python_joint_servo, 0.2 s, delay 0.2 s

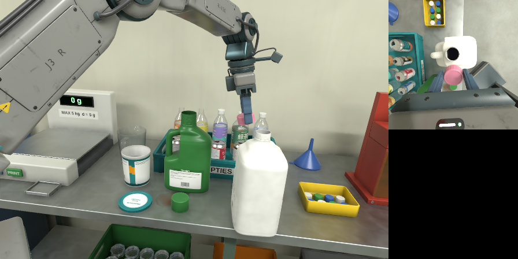R joints -12 43 4 62 -13 70 -121, 706 124 325, 14 -13 -98, -65 -76 1, 47. Torso joints 608. Camera 176 -332 527, 57 75 -34, 80 -60 4
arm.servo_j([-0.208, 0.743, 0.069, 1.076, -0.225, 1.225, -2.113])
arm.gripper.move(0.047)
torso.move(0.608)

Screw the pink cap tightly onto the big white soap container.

arm.servo_j([-0.159, 0.835, 0.070, 0.958, -0.223, 1.243, -2.170])
arm.gripper.move(0.037)
